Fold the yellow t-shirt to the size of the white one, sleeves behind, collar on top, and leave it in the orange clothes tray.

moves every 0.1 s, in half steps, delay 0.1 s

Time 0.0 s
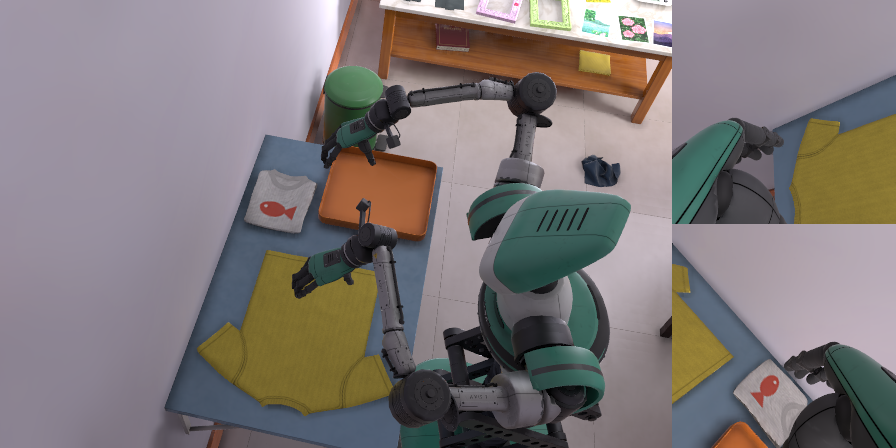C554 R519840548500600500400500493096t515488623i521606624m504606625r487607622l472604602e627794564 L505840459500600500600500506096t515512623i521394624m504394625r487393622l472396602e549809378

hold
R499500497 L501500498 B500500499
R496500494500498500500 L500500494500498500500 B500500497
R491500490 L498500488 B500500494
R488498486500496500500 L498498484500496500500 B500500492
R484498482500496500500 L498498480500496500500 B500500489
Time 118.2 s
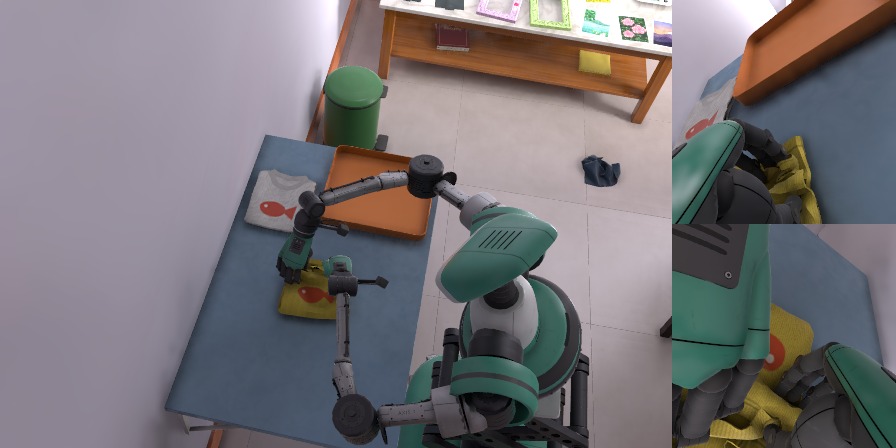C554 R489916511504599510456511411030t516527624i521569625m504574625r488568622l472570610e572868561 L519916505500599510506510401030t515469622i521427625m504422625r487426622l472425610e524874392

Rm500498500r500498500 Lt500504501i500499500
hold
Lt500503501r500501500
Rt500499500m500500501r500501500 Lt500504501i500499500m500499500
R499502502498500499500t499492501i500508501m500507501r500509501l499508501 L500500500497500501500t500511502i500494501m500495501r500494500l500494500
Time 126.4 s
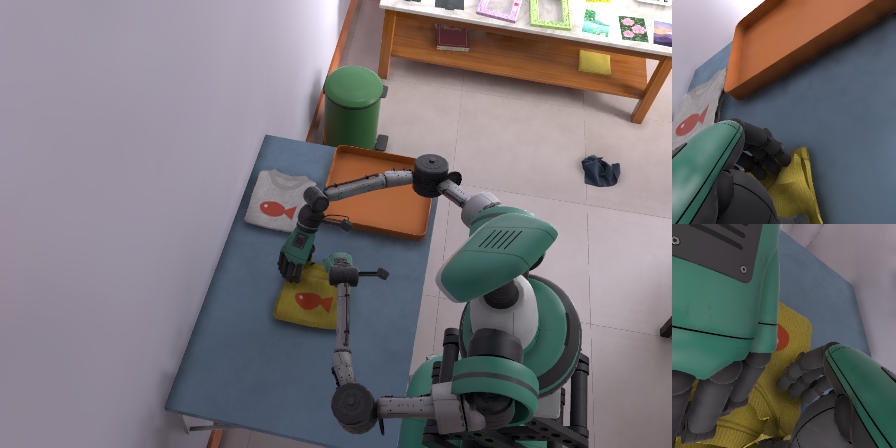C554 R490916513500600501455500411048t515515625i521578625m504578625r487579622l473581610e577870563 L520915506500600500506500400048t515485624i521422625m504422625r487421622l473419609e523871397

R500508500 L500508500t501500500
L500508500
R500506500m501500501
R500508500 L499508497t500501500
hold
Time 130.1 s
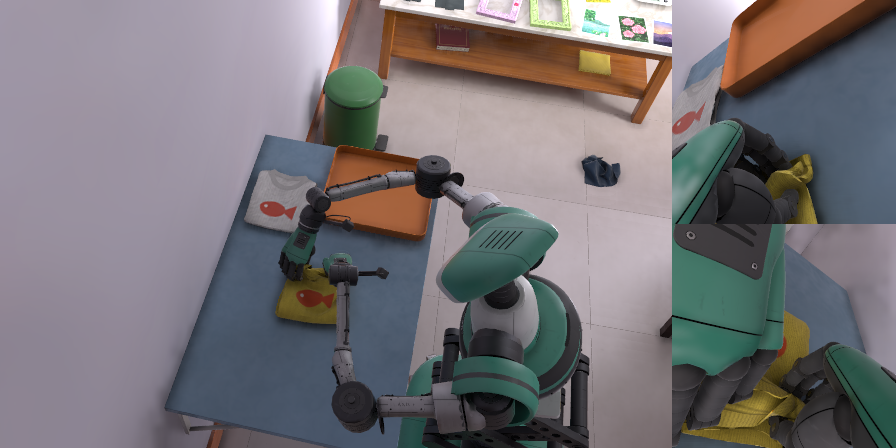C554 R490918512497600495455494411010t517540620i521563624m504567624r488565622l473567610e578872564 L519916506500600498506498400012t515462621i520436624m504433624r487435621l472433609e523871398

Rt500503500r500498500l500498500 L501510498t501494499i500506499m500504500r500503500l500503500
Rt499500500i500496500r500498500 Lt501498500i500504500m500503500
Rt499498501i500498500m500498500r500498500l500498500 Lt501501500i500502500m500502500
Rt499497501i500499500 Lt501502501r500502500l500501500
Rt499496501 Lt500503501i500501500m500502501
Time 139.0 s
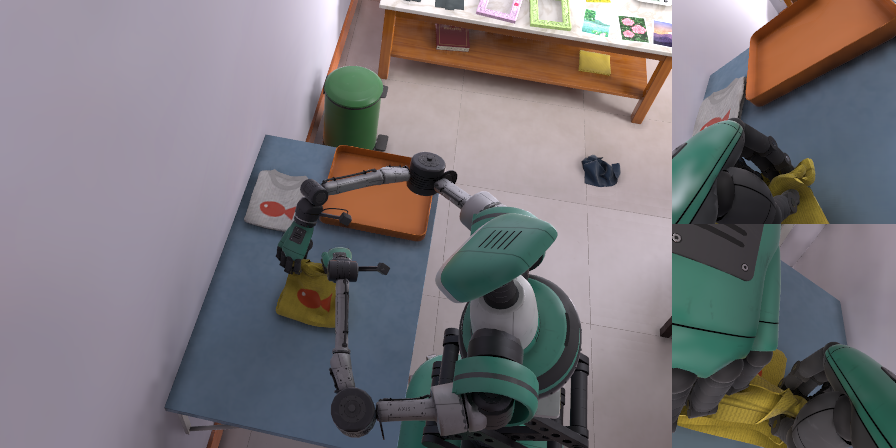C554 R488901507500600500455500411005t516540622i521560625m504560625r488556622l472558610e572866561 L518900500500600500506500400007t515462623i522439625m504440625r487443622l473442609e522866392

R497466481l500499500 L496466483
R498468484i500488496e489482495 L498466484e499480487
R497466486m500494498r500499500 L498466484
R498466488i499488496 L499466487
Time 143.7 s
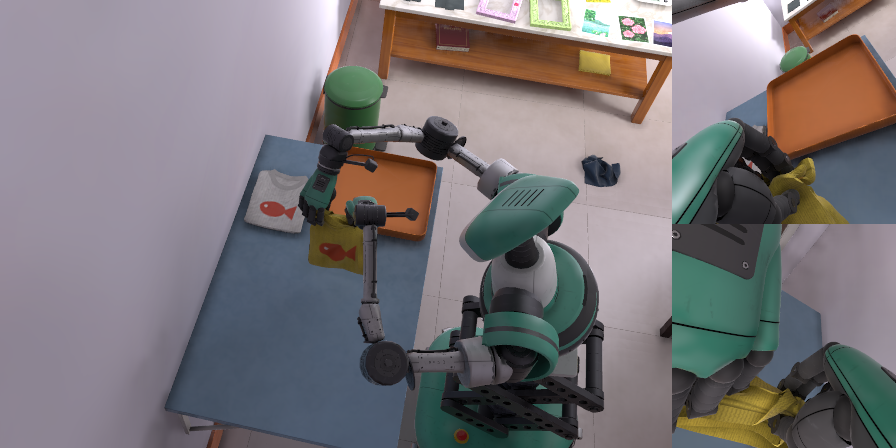C554 R504868526500600500455500411005t516540623i521560626m504559626r487553622l472555609e580851581 L534867519500600500506500400007t515462623i522439625m504440625r487443622l473442609e538850415

B481444499
B481446499
B482449499
L501498498502500501500 B484454500
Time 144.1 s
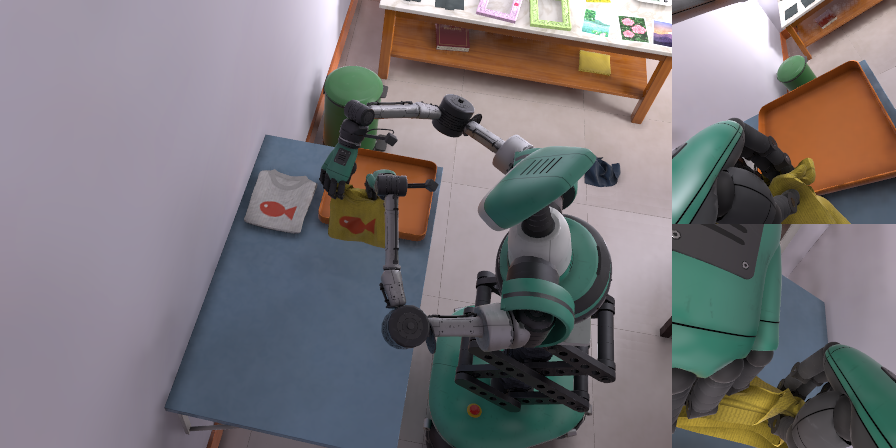C554 R517868548500600500455500411005t516540623i521560626m504559626r487553622l472555609e592851602 L547867541500600500505500400007t515462623i522439625m504440625r487443622l473442609e550850436

B486459499
B488466500
B491473500
B494481500
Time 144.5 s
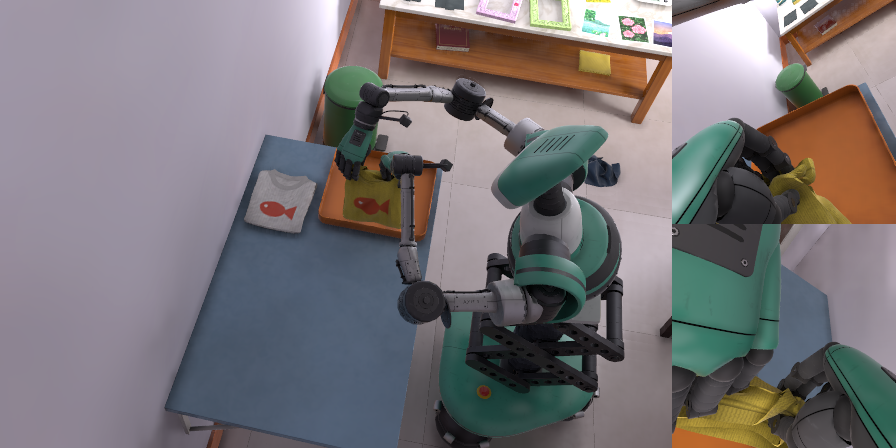C554 R526868563500600500455500411005t516540623i521560626m504559626r487553622l472555609e602851618 L556867556500600500505500400007t515462623i522439625m504440625r487443622l473442609e560851452

B497489499
hold
hold
hold
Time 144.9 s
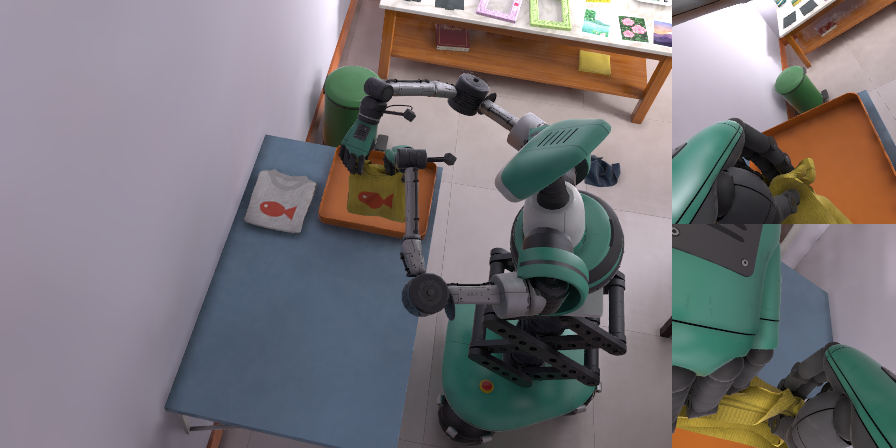C554 R528868567500600500455500411005t516540623i521560626m504559626r487553622l472555609e605851623 L558867560500600500505500400007t515462623i522439625m504440625r487443622l473442609e563851457

hold
hold
hold
hold
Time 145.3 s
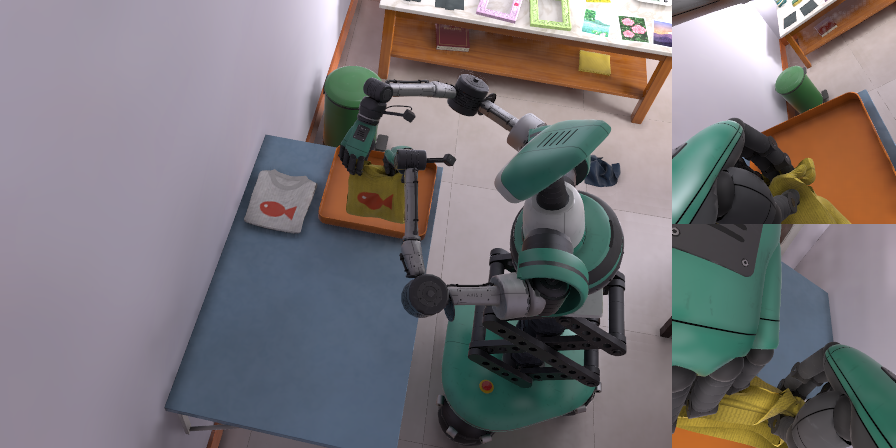C554 R528868567500600500455500411005t516540623i521560626m504559626r487553622l472555609e605851623 L558867559500600500505501400007t515462623i522439625m504440625r487443622l473442609e563851457

hold
hold
hold
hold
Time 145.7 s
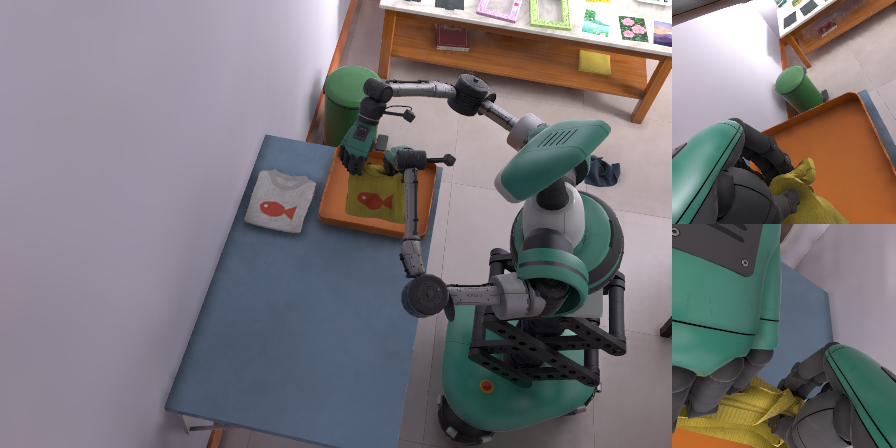C554 R528868566500600500455500411005t516540623i521560626m504559626r487553622l472555609e605851623 L558867559500600501505501400007t515462623i522439625m504440625r487443622l473442609e563851457

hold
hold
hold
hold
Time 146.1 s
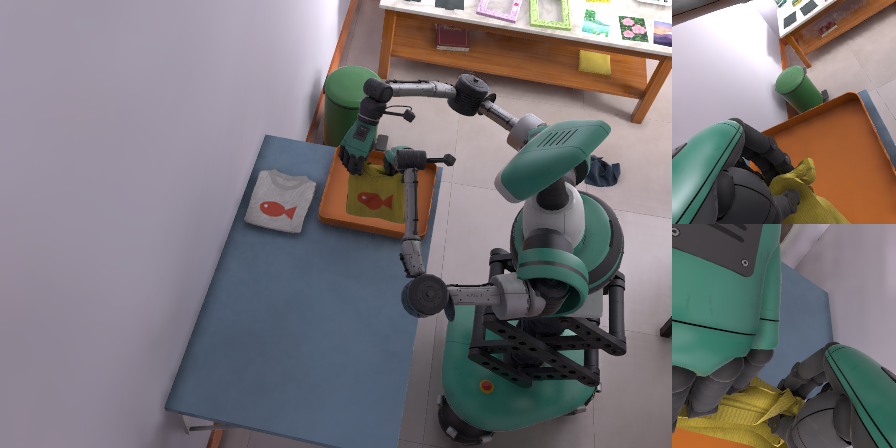C554 R528868566500600500455500411005t516540623i521560626m504559626r487553622l472555609e605851623 L558867559500600501505501400007t515462623i522439625m504440625r487443622l473442609e563851457

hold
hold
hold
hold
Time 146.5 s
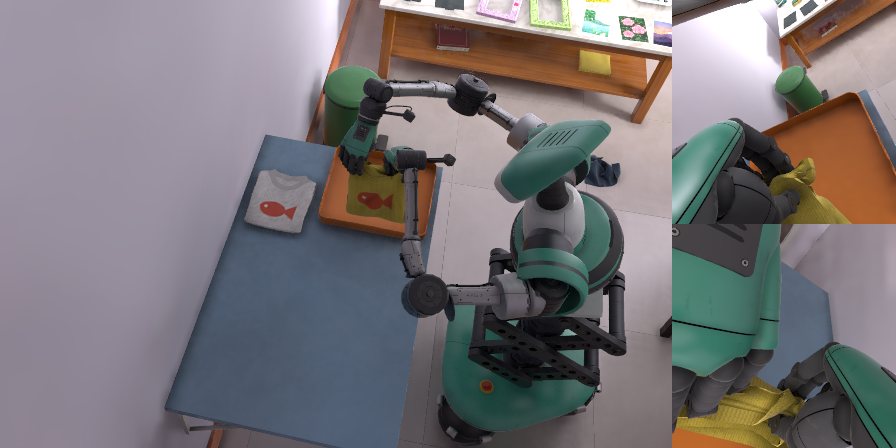C554 R528868566500600500455500411005t516540623i521560626m504559626r487553622l472555609e605851623 L558867559500600501505501400007t515462623i522439625m504440625r487443622l473442609e563851457

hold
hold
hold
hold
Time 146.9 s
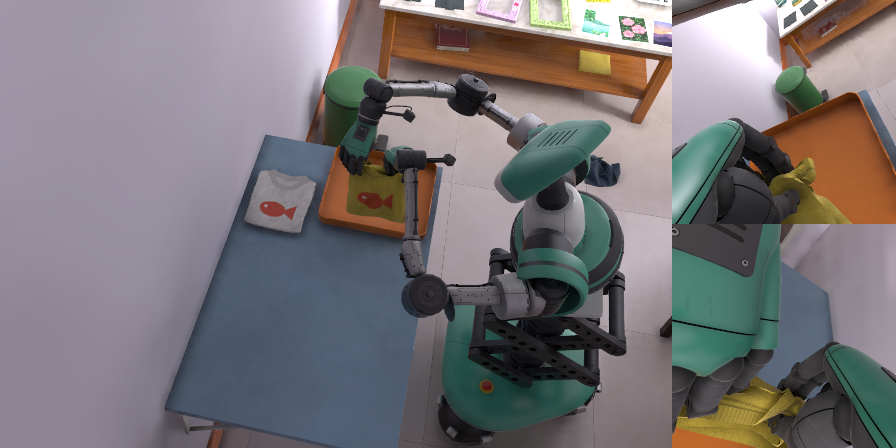C554 R528868566500600500455500411005t516540623i521560626m504559626r487553622l472555609e605851623 L558867559500600501505501400007t515462623i522439625m504440625r487443622l473442609e563851457

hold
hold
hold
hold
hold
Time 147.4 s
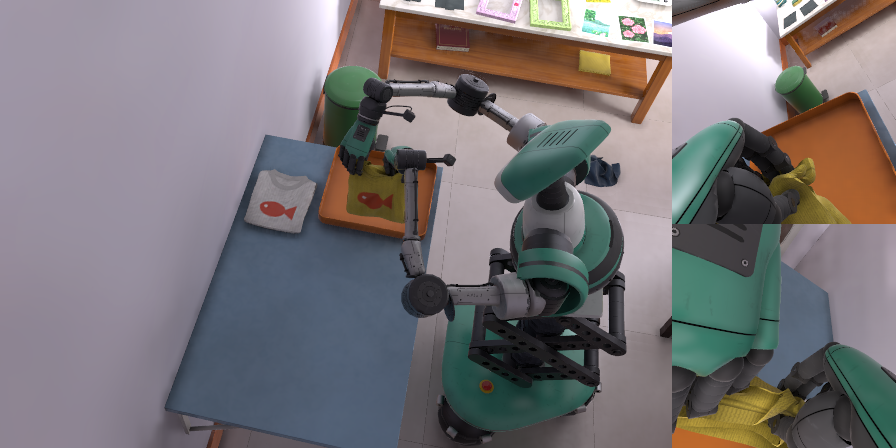C554 R528868566500600500455500411005t516540623i521560626m504559626r487553622l472555609e605851623 L558867559500600501505501400007t515462623i522439625m504440625r487443622l473442609e563851457

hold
R503500512 L503500512
R506502526 L506502526
R508504534 L508504534
R508506532 L508504532
